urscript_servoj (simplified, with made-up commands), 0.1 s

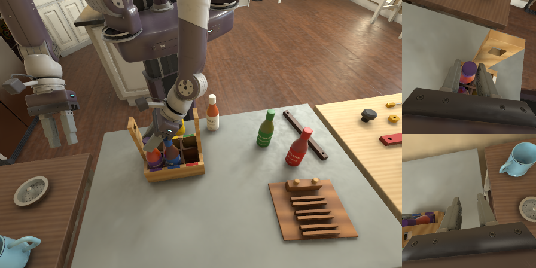R joints 67 -1 66 106 124 36 11, 290 -455 246, 63 -23 -75, -34 -94 0, 32. L joints -43 57 24 72 83 37 43, 345 -266 167, -19 -64 -74, -96 29 0, 32. Torso joints 877. Base. Camera 755 -290 614, -59 29 -75, 51 86 -7
right: servoj([1.1759, -0.0250, 1.1527, 1.8547, 2.1582, 0.6323, 0.2003])
right: rq_move(168)
left: servoj([-0.7584, 0.9905, 0.4158, 1.2592, 1.4535, 0.6434, 0.7438])
left: rq_move(169)
set_torso([0.877])
set_base([0.000, 0.000, 0.0000])

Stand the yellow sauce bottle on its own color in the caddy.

right: servoj([1.1758, -0.0265, 1.1532, 1.8559, 2.1589, 0.6326, 0.1996])
left: servoj([-0.7246, 0.9109, 0.4372, 1.3285, 1.4389, 0.6575, 0.7240])
